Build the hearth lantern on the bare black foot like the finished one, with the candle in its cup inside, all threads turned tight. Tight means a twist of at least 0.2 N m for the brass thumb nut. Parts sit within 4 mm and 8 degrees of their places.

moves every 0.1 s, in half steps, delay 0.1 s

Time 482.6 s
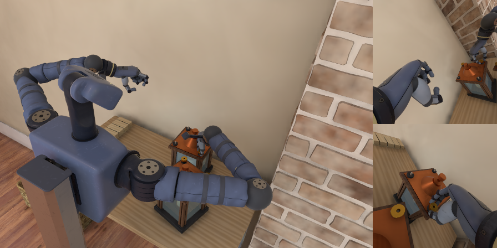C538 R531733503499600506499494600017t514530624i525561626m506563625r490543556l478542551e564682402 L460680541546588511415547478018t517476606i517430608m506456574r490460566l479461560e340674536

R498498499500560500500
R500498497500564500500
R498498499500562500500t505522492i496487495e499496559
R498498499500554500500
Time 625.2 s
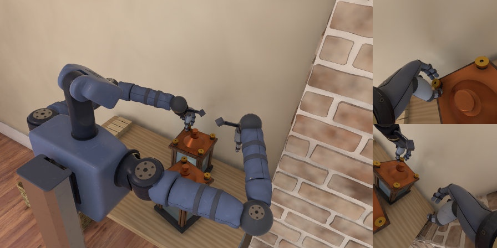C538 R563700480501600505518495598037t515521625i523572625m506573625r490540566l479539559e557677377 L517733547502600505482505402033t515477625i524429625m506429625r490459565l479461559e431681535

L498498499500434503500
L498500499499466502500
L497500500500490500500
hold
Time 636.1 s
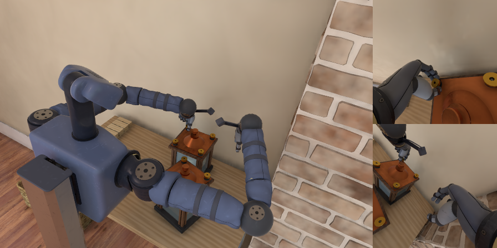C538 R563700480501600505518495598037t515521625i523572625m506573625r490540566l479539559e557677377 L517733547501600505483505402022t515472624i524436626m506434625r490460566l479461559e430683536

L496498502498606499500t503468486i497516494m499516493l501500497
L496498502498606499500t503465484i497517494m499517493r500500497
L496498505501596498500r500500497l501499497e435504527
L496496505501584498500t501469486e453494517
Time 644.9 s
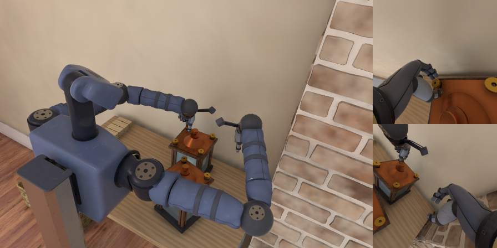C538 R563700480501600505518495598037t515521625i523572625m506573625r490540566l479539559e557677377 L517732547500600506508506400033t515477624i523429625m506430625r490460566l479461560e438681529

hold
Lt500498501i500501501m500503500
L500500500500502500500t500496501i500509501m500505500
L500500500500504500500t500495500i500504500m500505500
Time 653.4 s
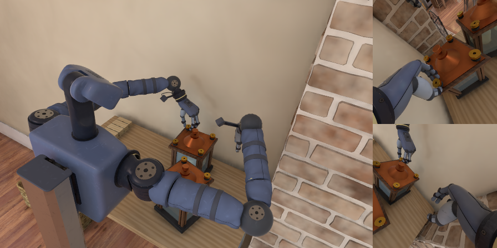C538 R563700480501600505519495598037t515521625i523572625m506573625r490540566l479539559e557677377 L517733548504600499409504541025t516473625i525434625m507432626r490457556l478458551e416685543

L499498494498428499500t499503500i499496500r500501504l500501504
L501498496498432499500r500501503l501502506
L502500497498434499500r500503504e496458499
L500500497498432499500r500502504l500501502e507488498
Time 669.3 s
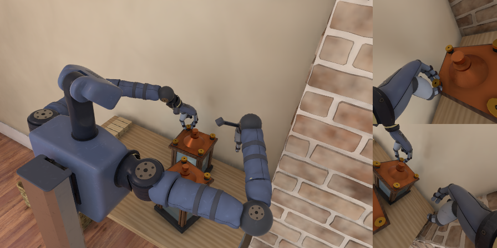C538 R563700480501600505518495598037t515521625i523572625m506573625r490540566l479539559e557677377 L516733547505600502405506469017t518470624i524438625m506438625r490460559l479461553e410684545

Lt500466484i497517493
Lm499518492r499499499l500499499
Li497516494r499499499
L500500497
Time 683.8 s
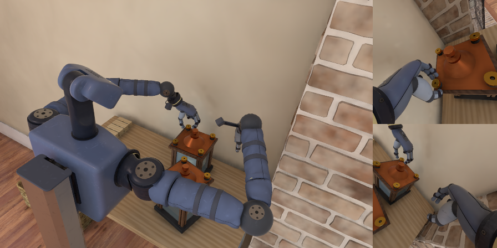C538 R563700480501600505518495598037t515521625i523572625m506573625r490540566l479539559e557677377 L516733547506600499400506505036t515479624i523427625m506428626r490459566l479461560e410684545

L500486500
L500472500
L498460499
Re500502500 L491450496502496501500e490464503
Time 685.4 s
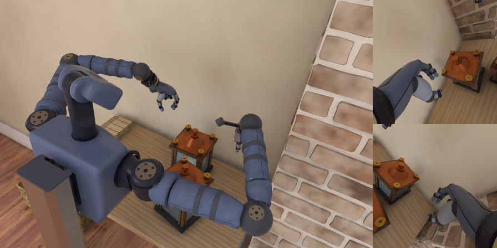C538 R563700480501600505518495598037t515521625i523572625m506573625r490540566l479539559e557677377 L490700537505600502407505463036t515479624i523427625m506428626r490460566l479461560e387659547

hold
hold
hold
hold
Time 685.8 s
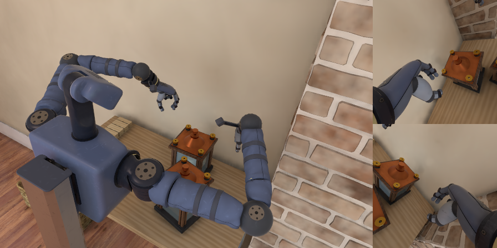C538 R563700480501600505518495598037t515521625i523572625m506573625r490540566l479539559e557677377 L491700537505600502407506463036t515479624i523427625m506428626r490460566l479461560e387659547

hold
hold
hold
hold
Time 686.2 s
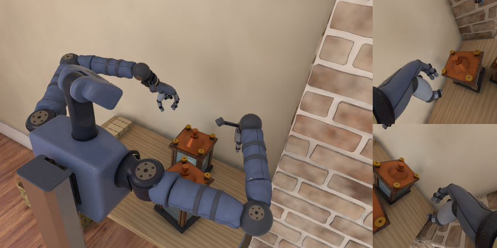C538 R563700480501600505518495598037t515521625i523572625m506573625r490540566l479539559e557677377 L491700537505600502407506463036t515479624i523427625m506428626r490460566l479461560e387659547

done
